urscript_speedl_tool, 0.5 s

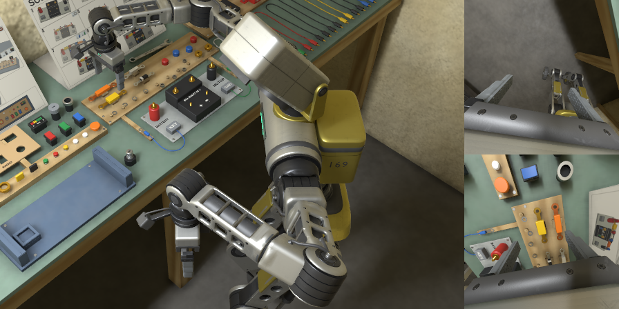R -316 1311 1392, 0 100 -1, -74 0 68, 89. L -50 1164 718, 0 100 0, -5 0 100, 110. Base. Camera 2279, 3 76 64, 100 -4 0

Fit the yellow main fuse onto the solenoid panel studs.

speedl(in_tool([0.002, -0.001, 0.092, 0.00, 0.00, 0.00]), a=5) # right
rq_move(181) # right
speedl(in_tool([0.000, 0.000, 0.000, 0.00, 0.00, 0.00]), a=5) # left
rq_move(0) # left
set_base([0.000, 0.000, 0.000])
